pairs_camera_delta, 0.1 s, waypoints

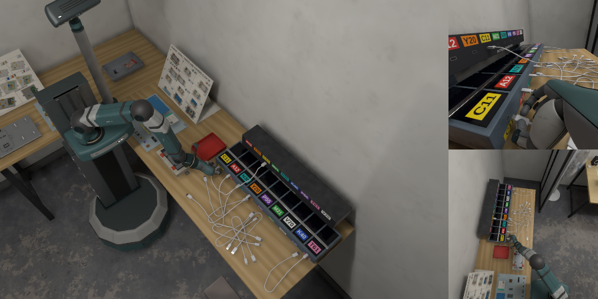R -34 101 1974, 59 2 81, 60 66 -45, 2, tips 17 35 107, 20 57 108, 7 45 62. Base. Camera 1703, -3 -57 -82

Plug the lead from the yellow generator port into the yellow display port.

position x=+2 y=-2 z=+1 rotation rx=-2.8 ry=-3.4 rz=-0.3 grip=-2 thumb thumb_x=+4 thumb_y=+19 thumb_z=-12 index index_x=+3 index_y=-18 index_z=-11 middle middle_x=+0 middle_y=-1 middle_z=+1 | base forward=-1 left=+0 turn_left=+0.0
